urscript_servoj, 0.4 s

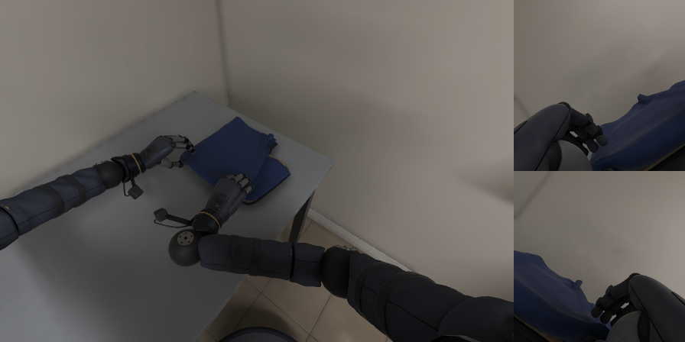R joints 34 -3 -78 84 -49 -112 92, 515 18 873, 60 -35 -72, 59 -42 69, 24, tips 15 27 124, 21 66 126, 4 66 126, -13 67 122, -27 68 110. L joints 58 45 -86 69 12 31 58, 652 162 872, 39 -58 -72, -46 55 -69, 27, tips 14 -24 125, 21 -66 125, 4 -67 125, -12 -67 122, -28 -69 109. Torso joints 703. Base. Head -5 50. Camera 127 -6 1409, 64 -6 -77, -9 -100 0
servoj([0.5996, -0.0599, -1.3675, 1.4652, -0.8528, -1.9529, 1.6057]) # right
rq_move(192) # right
set_thumb([0.015, 0.027, 0.124]) # right
set_index([0.021, 0.066, 0.126]) # right
set_middle([0.004, 0.066, 0.126]) # right
set_ring([-0.013, 0.067, 0.122]) # right
set_little([-0.027, 0.068, 0.110]) # right
servoj([1.0161, 0.7900, -1.4944, 1.1989, 0.2020, 0.5362, 1.0170]) # left
rq_move(183) # left
set_thumb([0.014, -0.024, 0.125]) # left
set_index([0.021, -0.066, 0.125]) # left
set_middle([0.004, -0.067, 0.125]) # left
set_ring([-0.012, -0.067, 0.122]) # left
set_little([-0.028, -0.069, 0.109]) # left
set_torso([0.703])
set_base([0.000, 0.000, 0.0000])
set_head([-0.0870, 0.8735])

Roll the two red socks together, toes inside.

servoj([0.6239, -0.0552, -1.3808, 1.4851, -0.8003, -1.9758, 1.6096]) # right
rq_move(135) # right
set_thumb([0.015, 0.014, 0.124]) # right
set_index([0.021, 0.079, 0.125]) # right
set_middle([0.004, 0.080, 0.125]) # right
set_ring([-0.013, 0.080, 0.121]) # right
set_little([-0.028, 0.081, 0.109]) # right
servoj([1.0431, 0.8021, -1.5218, 1.2195, 0.1888, 0.5146, 1.0467]) # left
rq_move(133) # left
set_thumb([0.015, -0.014, 0.124]) # left
set_index([0.021, -0.080, 0.125]) # left
set_middle([0.004, -0.080, 0.125]) # left
set_ring([-0.012, -0.080, 0.122]) # left
set_little([-0.028, -0.082, 0.109]) # left
set_base([0.000, 0.000, -0.0002])
